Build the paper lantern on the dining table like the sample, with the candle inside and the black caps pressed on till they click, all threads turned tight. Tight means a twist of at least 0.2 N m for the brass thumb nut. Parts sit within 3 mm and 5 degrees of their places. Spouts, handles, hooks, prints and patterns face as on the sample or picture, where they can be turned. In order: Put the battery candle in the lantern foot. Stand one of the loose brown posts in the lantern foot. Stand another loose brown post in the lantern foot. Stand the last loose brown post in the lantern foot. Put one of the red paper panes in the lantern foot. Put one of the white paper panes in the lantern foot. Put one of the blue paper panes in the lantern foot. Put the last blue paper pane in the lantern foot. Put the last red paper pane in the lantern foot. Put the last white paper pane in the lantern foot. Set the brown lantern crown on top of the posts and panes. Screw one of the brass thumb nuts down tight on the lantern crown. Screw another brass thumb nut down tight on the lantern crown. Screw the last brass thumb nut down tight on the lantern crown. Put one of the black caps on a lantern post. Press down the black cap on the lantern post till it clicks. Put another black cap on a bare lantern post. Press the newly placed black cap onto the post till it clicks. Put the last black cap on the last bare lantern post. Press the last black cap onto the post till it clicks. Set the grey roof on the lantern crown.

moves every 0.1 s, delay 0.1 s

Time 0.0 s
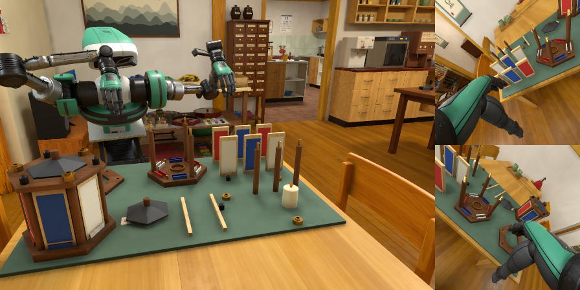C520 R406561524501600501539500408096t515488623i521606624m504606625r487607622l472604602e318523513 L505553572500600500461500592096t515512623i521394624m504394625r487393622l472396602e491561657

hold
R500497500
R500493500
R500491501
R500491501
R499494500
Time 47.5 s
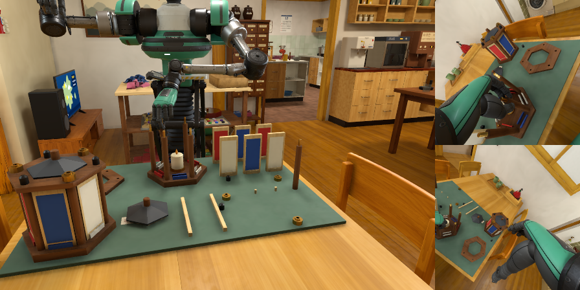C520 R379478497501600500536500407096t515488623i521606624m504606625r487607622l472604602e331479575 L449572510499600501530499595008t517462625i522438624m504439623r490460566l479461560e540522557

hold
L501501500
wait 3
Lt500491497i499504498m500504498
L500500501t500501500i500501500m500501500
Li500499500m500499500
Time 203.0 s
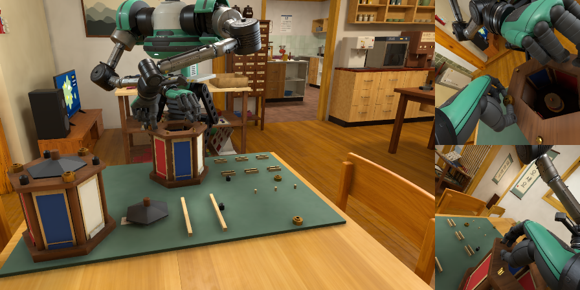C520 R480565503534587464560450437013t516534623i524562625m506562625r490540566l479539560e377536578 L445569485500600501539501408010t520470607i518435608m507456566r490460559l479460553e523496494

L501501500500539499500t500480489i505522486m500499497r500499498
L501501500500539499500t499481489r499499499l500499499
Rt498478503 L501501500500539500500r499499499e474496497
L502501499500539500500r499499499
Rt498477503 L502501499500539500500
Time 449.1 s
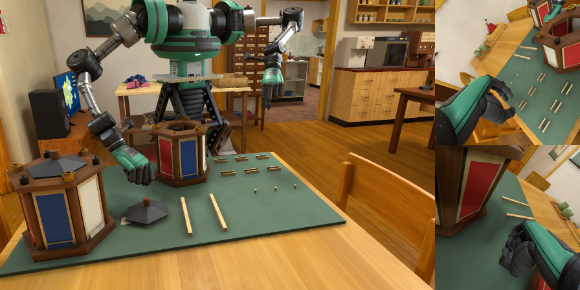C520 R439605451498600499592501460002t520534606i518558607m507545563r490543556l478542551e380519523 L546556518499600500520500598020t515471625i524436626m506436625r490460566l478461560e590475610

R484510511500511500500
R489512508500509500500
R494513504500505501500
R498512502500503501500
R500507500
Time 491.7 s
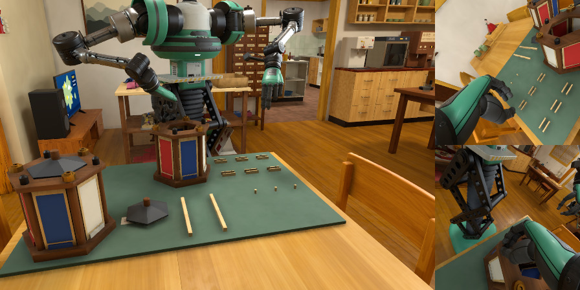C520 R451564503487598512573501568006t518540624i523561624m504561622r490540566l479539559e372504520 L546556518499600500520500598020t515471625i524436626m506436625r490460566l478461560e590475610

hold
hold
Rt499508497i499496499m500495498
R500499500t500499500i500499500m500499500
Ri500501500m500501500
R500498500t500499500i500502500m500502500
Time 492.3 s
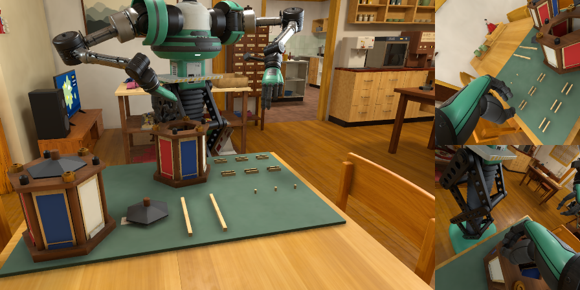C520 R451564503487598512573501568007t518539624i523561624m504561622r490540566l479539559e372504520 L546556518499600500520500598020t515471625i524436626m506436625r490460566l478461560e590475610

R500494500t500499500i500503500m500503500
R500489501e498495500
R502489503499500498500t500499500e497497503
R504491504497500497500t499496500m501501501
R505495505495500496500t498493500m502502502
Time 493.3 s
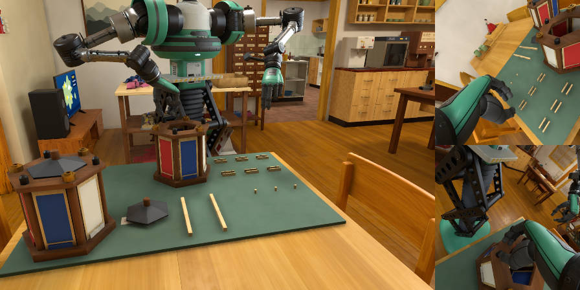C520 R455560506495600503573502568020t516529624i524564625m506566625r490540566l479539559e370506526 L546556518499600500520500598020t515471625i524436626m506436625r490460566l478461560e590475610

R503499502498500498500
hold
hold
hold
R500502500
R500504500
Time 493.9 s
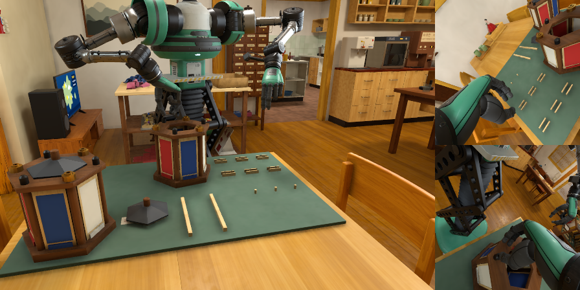C520 R456559507499600499573501568020t516529624i524564625m506564625r490540566l479539559e369508528 L546556518499600500520500598020t515471625i524436626m506436625r490460566l478461560e590475610

R501505500499500499500
R501504500
R500506500
R500508500t498500500
R500510499
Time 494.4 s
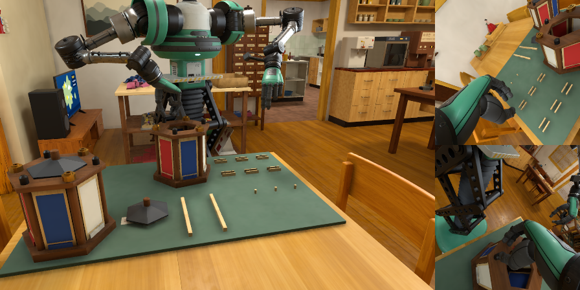C520 R457561507499600498573502568020t517529624i524564625m506564625r490540566l479539559e369508528 L546555518499600500520500598020t515471625i524436626m506436625r490460566l478461560e590475610

R500512499t497500501
R499514500
R500500499500500500500t496499501
R500500499501500499500t496499501
hold
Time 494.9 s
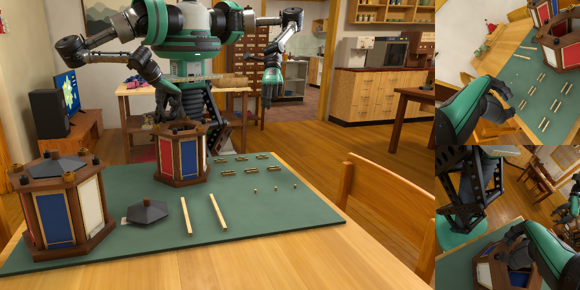C520 R456561507498600497573504568020t515529624i524564625m506564625r490540566l479539559e369507528 L546556518499600500520500598020t515471625i524436626m506436625r490460566l478461560e589475610

Rt500501500
Rt499500500
Rt500499500
R500502500501500500500t501500500
R500497500
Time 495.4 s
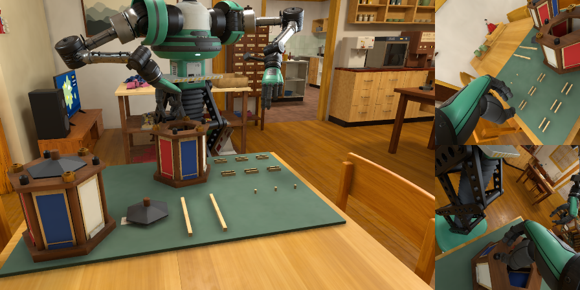C520 R457561507499600498573502568021t514528625i524564625m506564625r490540566l479539559e369508528 L546555518499600500520500598020t515471625i524436626m506436625r490460566l478461560e590475610

R500491501t501501500
R500487501
R500487501
R500491500
R500496500
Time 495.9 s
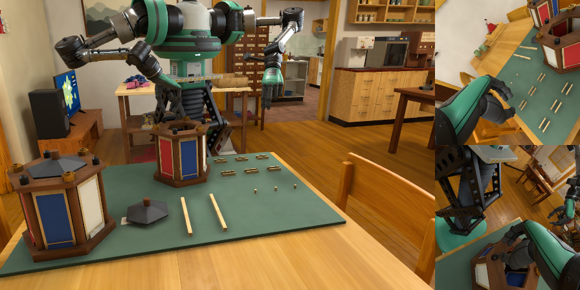C520 R457556507499600498573502568020t515529624i524564625m506564625r490540566l479539559e369508528 L546556518499600500520500598020t515471625i524436626m506436625r490460566l478461560e590475610

hold
hold
R500495500
R500490500
R499485500
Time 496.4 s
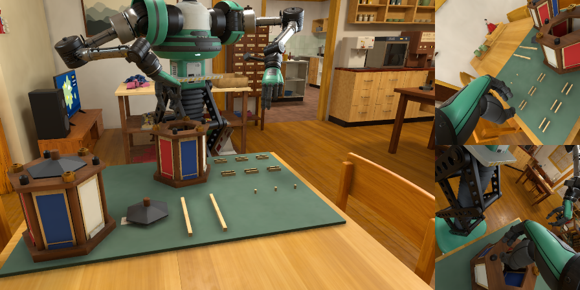C520 R457554507499600498573502568020t515529624i524564625m506564625r490540566l479539559e369508528 L546556518499600500520500598020t515471625i524436626m506436625r490460566l478461560e590475610

R499482500
R500483500
R500487500
R500493500
hold
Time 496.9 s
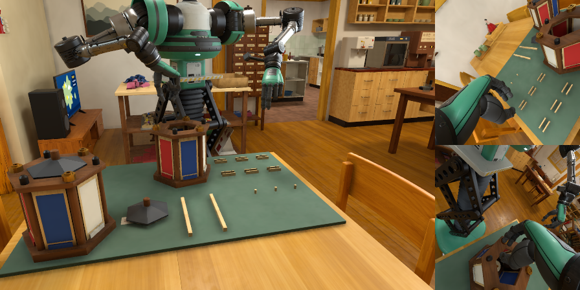C520 R457546507499600498573502568020t515529624i524564625m506564625r490540566l479539559e370508528 L546556518499600500520500598020t515471625i524436626m506436625r490460566l478461560e590475610

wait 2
R500500499500501500500
R501501494500505501500
R504502485499512503500
R506503474499519505500e504502493
R508503464498527506500e507506492
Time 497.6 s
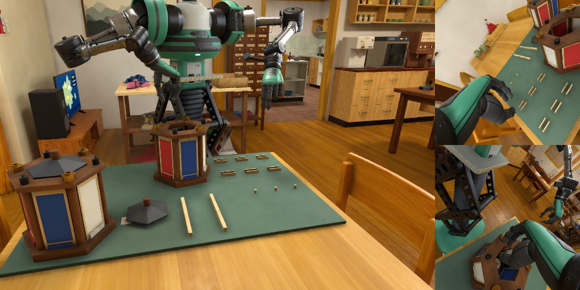C520 R457547504497600498578503562020t515529624i524564625m506564625r490540566l479539559e370507527 L546556518499600500520500598020t515471625i524436626m506436625r490460566l478461560e590475610

R510502456498534505500e509507491
R511500449498538504500e510506488
R511498445498541501500e511505488
R511495443497542499500e510504488
R510492445497540497500e510503488
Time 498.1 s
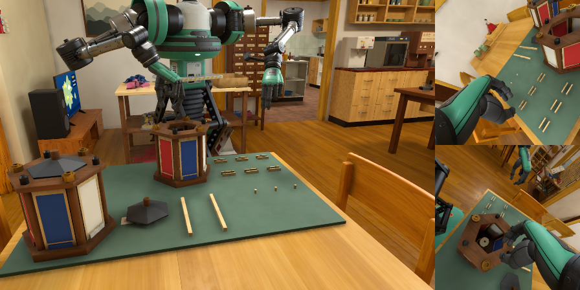C520 R462547480488599500599512505020t515529624i524564625m506564625r490540566l479539559e375510521 L546556518499600500520500598020t515471625i524436626m506436625r490460566l478461560e590475610

R508490449497535495500
R507489456497530493500
R505490466498523494500
R503492477498516495500
R501495488498508497500
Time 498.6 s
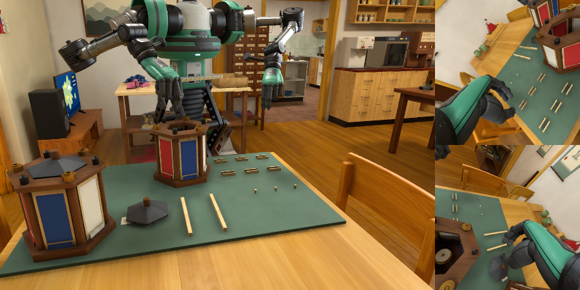C520 R466543456498600502585503448020t515529624i524564625m506564625r490540566l479539559e380510515 L546556517499600500520500598020t515471625i524436626m506436625r490460566l478461560e590475610

hold
hold
hold
hold
R498506497t500495500i500505500m500505500
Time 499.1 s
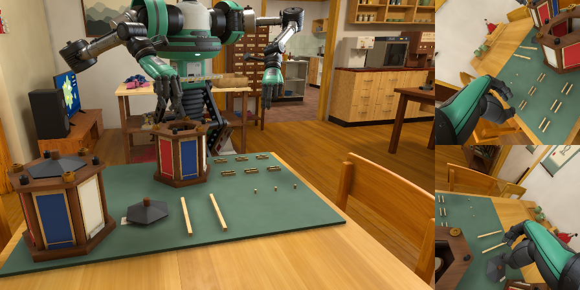C520 R466542452500600500582500442020t515529624i524564625m506564625r490540566l479539559e380511514 L546556518499600500520500598020t515471625i524436626m506436625r490460566l478461560e590475610

R496513493t500493500i500507500m500507500
R492523488
R489532484500499501500
R487539480
R486541478500499500500
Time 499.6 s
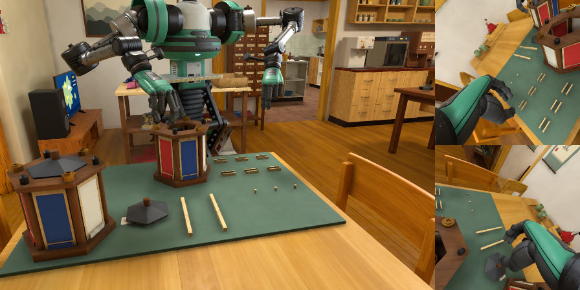C520 R463553447499600500582501443034t515522624i524571625m506571625r490540566l479539559e381513516 L546556518499600500520500598020t515471625i524436626m506436625r490460566l478461560e590475610

R485542478499498500500
R485542478
R485543478499499501500
R487543478499499501500
R488541480499498500500
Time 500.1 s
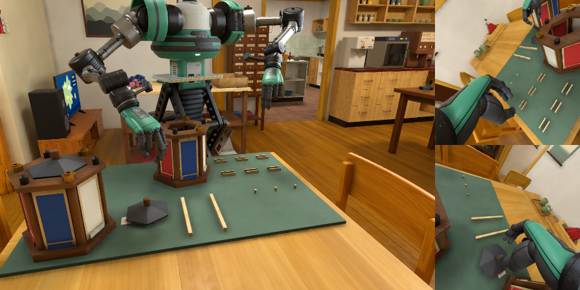C520 R454576435498600500584501445034t515522624i524571625m506571625r490540566l479539559e386519515 L546556518499600500520500598020t515471625i524436626m506436625r490460566l478461560e590475610

R490538483
R492533488
R495528493499500501500
R497520496
R499514499
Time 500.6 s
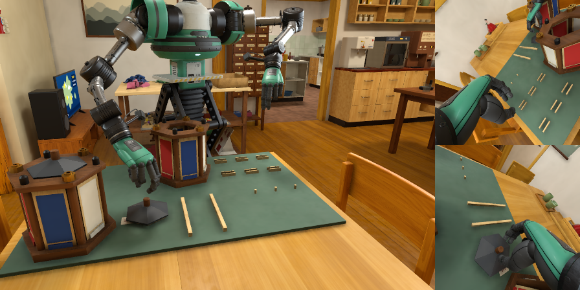C520 R449594428498600500584502446034t515522624i524571625m506571625r490540566l479539559e396526513 L546556517499600500520500598020t515471625i524436626m506436625r490460566l478461560e590475610

hold
R500502501
hold
hold
hold
R500505499500499499500
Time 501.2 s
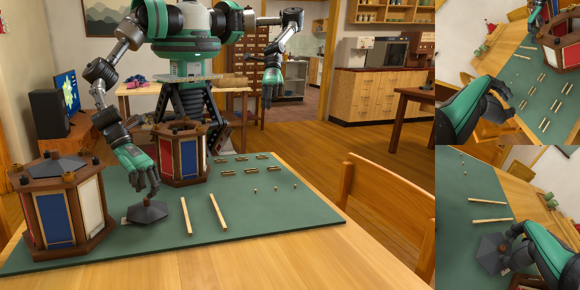C520 R449597428498600499584501446034t515522624i524571625m506571625r490540566l479539559e398527513 L546556518499600500520500598020t515471625i524436626m506436625r490460566l478461560e590475610

R500512499
R501515499
R501513499
R500508500
hold
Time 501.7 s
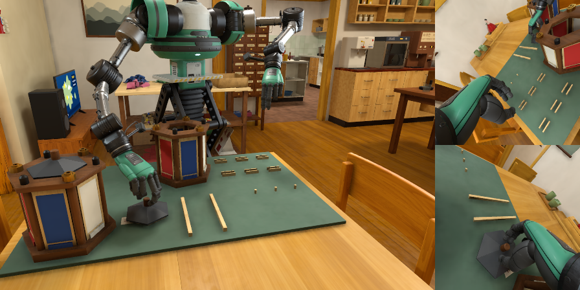C520 R449603427498600499585501447034t515522624i524571625m506571625r490540566l479539559e401529513 L546556517499600500520500598020t515471625i524436626m506436625r490460566l478461560e590475610

hold
hold
Rt501511501i498495501m497494501
Rt502516499i498490498m497489496
Rt502517498i498489497m498489496
Rt503518496i499489497m500489495
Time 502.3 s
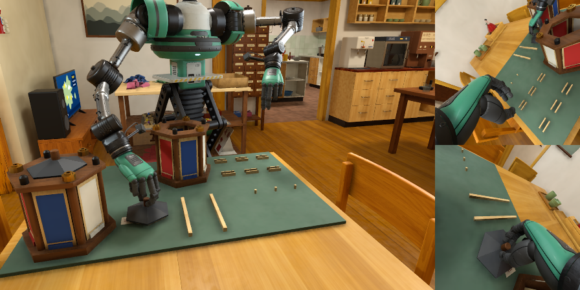C520 R449603427498600499585501447015t516534625i522564625m504563624r490540566l479539559e402529513 L546556518499600500520500598020t515471625i524436626m506436625r490460566l478461560e590475610

Rt502518495i499491497m501490495
Rt502521493i499490497m501490495
Rt501523492
Rt500524491
Rt500523491
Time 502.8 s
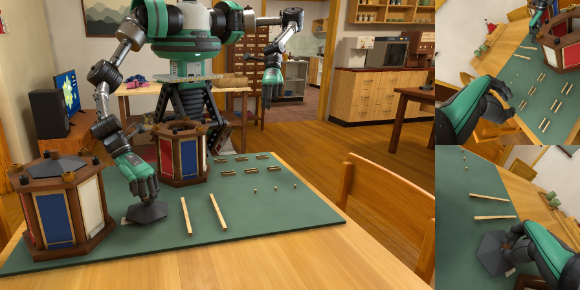C520 R449603428498600499585501447008t517538625i522562624m504561622r490540566l479539559e402529513 L546556518499600500520500598020t515471625i524436626m506436625r490460566l478461560e590475610

hold
hold
R500492500
R500483501500499500500
R500470501500496500500
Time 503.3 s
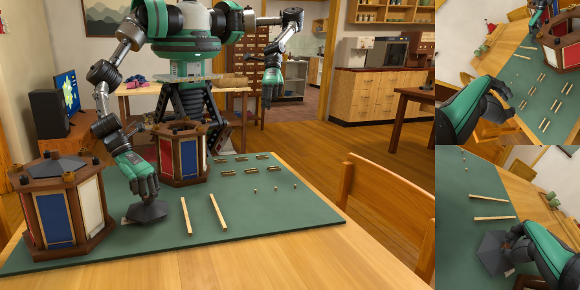C520 R449601427498600499585501447008t518539625i522563624m504561623r490540566l479539559e401529513 L546556517499600500520500598020t515471625i524436626m506436625r490460566l478461560e590475610

R500459502500494500500
R500449503500493500500
R501446505501491500500
R502445508501490499500
R503446512500489500500
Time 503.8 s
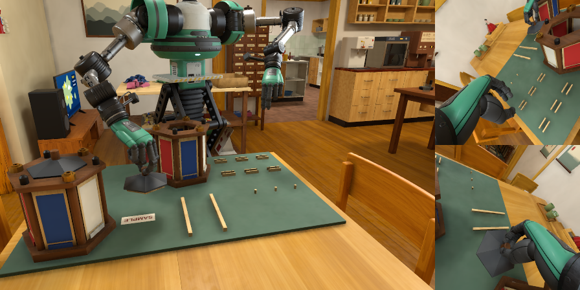C520 R450577429498600499591501458008t518539625i522563624m504561623r490540566l479539559e392521512 L546556518499600500520500598020t515471625i524436626m506436625r490460566l478461560e590475610

R504447517500489500500e482478497
R505449523501489500500
R508456531501488500500
R510463539501488500500
R512474546501488499500
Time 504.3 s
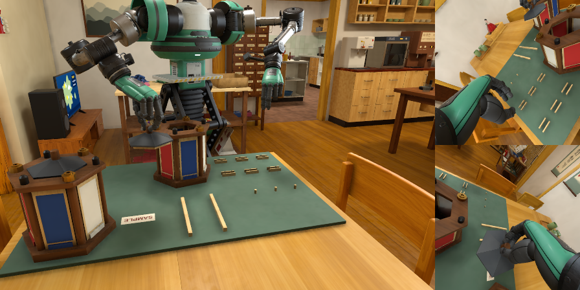C520 R454552441498600499598501478008t518539625i522563624m504561623r490540566l479539559e383511511 L546556517499600500520500598020t515471625i524436626m506436625r490460566l478461560e590475610

R513483550501489499500
R514488552501489500500
R514489553501489500500
R515491553501489500500
R515494553501489500500
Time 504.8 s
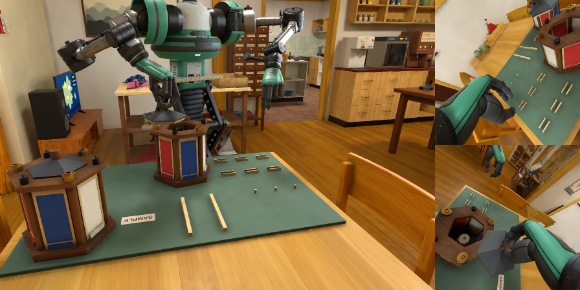C520 R461544468499600499600501498008t518539625i522563624m504561623r490540566l479539559e377511519 L546556518499600500520500598020t515471625i524436626m506436625r490460566l478461560e590475610

R514501551501490500500
R513510546501492499500
R510520532501493499500
R506525518500495500500
R503522508500497500500
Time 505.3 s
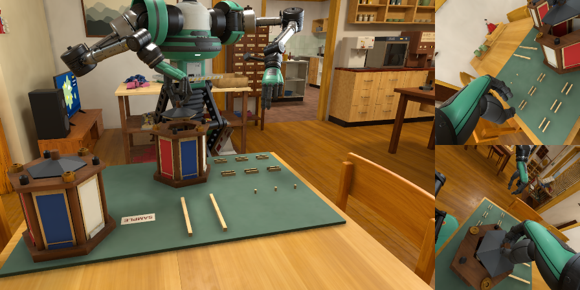C520 R468548490499600499599501514008t518539625i522563624m504561623r490540566l479539559e375515526 L546556518499600500520500598020t515471625i524436626m506436625r490460566l478461560e590475610

R501516503
R500508500
hold
hold
hold
hold
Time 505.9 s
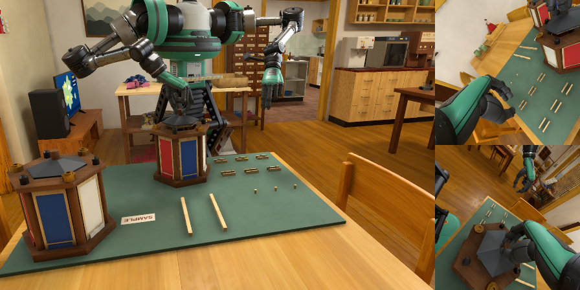C520 R468554492499600500599501516008t518539625i522563624m504561623r490540566l479539559e375516528 L546556518499600500520500598020t515471625i524436626m506436625r490460566l478461560e590475610

R500500500500498500500
R500501500500496500500
R500501499499494500500
R500502500499494501500
R500503500500494501500
R501504500500495500500
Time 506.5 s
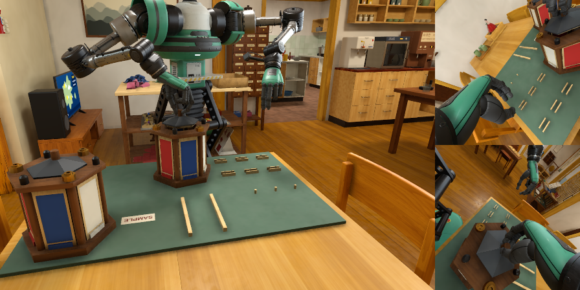C520 R468555492499600499597502523008t518539625i522563624m504561623r490540566l479539559e375516526 L546556518499600500520500598020t515471625i524436626m506436625r490460566l478461560e590475610

R501504500500497500500
R500504500
R500504500
R500504500
R500503500
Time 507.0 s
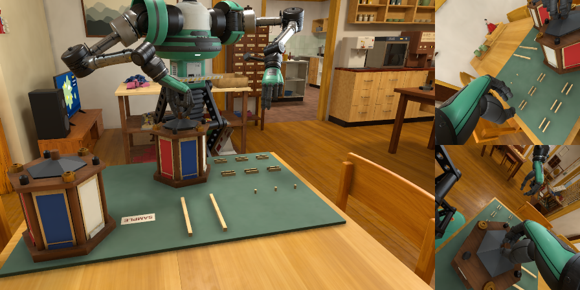C520 R468558491498600499596502528008t518539625i522563624m504561623r490540566l479539559e376516525 L546556518499600500520500598020t515471625i524436626m506436625r490460566l478461560e590475610

hold
hold
hold
Rt500511496i499495498m501495497
Rt499500500i500499500m500499500
R500499500t500499500i500501500m500501500
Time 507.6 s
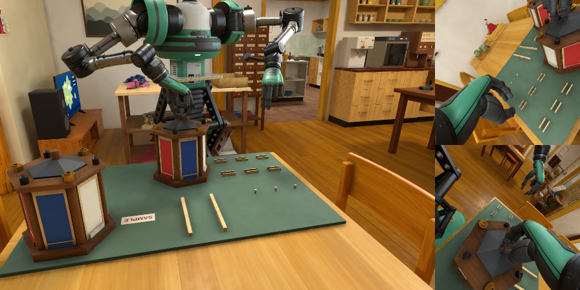C520 R468559491498600499596502528009t518538625i522563624m504561622r490540566l479539559e376516525 L546556518499600500520500598020t515471625i524436626m506436625r490460566l478461560e590475610

Rt500499500i500501500m500502500
Rt500499500i500502500m500502500
R500498500t500498500i500503500m500503500
R500493500t499487499i500509500m500510501
R500487500t498481499i501515501m501516502
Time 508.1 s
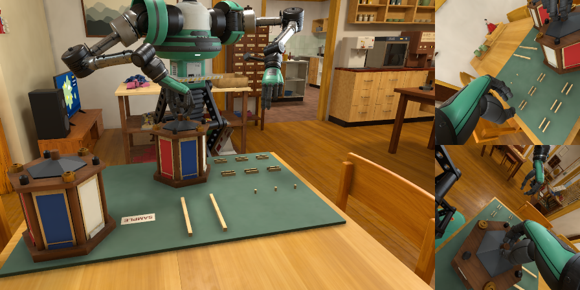C520 R468558491498600499596502528016t518535625i522566625m504565623r490540566l479539559e376516525 L546556518499600500520500598020t515471625i524436626m506436625r490460566l478461560e590475610

R498482499t498479499i501519501m502520502
R494479496500502500500t498482500i501517501m502518502
R484479488500506500500t499489500i501509500m502510501
R473480480500509500500i501502500m501503500
R465485475500510500500i500498500m501498500
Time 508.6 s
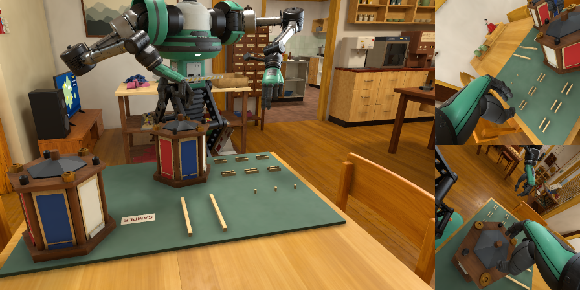C520 R464548488498600498597502522065t515509625i524589626m506589626r490540566l479539559e375514525 L546556518499600500520500598020t515471625i524436626m506436625r490460566l478461560e590475610

R462490472500511500500i500497500m500496500
R461493470500512500500
R461493470500513501500
R463494472500512501500
R467495474500510500500
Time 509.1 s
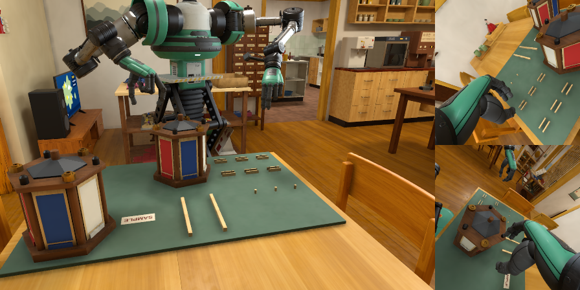C520 R444542473499600498600501501063t515508624i524586626m506585626r490540566l479539559e373517533 L546556518499600500520500598020t515471625i524436626m506436625r490460566l478461560e590475611

R472496478500508500500
R477496482500506501500
R484497487500504501500
R490498492
R495499496500501500500
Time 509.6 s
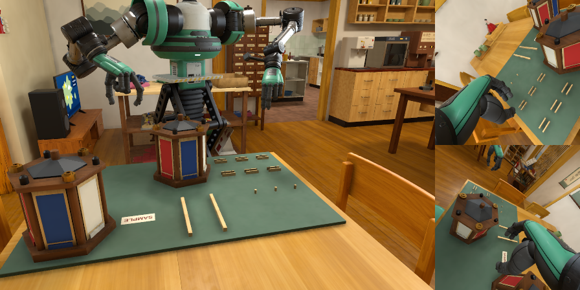C520 R432540463499600499599501489063t515508624i524586626m506585626r490540566l479539559e372517533 L546556518499600500520500598020t515471625i524436626m506436625r490460566l478461560e590475610

hold
hold
hold
hold
hold
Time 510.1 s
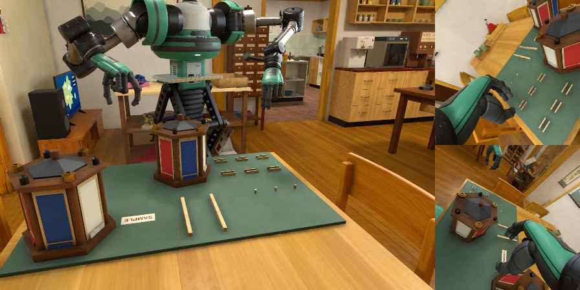C520 R431540462499600499599501489063t515508624i524586626m506585626r490540566l479539559e373517533 L546556518499600500520500598020t515471625i524436626m506436625r490460566l478461560e590475610

hold
hold
hold
hold
hold
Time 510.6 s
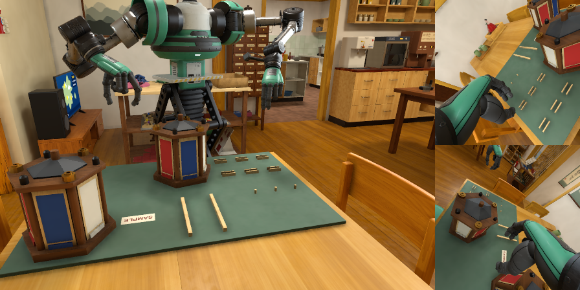C520 R431540462498600499599501489063t515508624i524586626m506585626r490540566l479539559e372517533 L546556518499600500520500598020t515471625i524436626m506436625r490460566l478461560e590475610

done
